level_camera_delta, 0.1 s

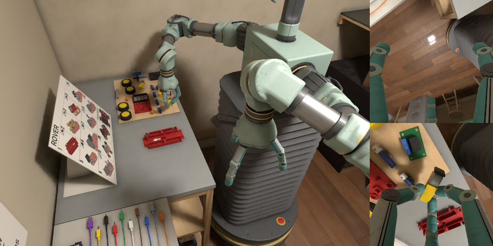R -91 752 993, 0 100 0, 65 0 -76, 19, tips 0 -20 147, 12 8 144, -14 10 146. L 149 512 424, 0 100 0, -29 0 96, 142, tips 0 82 147, 71 -41 147, -71 -41 147. Base. Camera 825, -2 67 74, 100 2 0

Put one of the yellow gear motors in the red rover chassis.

R502497474500434500485t500517492i494491495m511483491 L500500500 B500500500
